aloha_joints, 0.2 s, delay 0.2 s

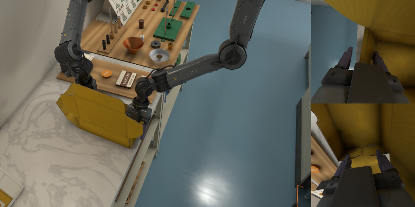R joints 47 18 -71 54 -66 -33 10, 501 -156 86, 0 0 -100, 98 20 0, 78. L joints 20 12 -68 67 15 -60 65, 471 73 35, 48 15 -86, 20 -98 -7, 63. Torso joints 671. Base. Camera 1053 523 1078, -56 -35 -75, -57 82 5
[0.344, 0.208, -1.190, 1.170, 0.259, -1.050, 1.127, 0.67, 0.821, 0.319, -1.235, 0.945, -1.143, -0.579, 0.170, 0.83, 0.671, 0.000, 0.000, 0.000]

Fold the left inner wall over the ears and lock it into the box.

[0.346, 0.210, -1.200, 1.171, 0.268, -1.056, 1.126, 0.24, 0.806, 0.326, -1.243, 0.953, -1.125, -0.581, 0.165, 0.83, 0.670, 0.000, 0.000, 0.000]
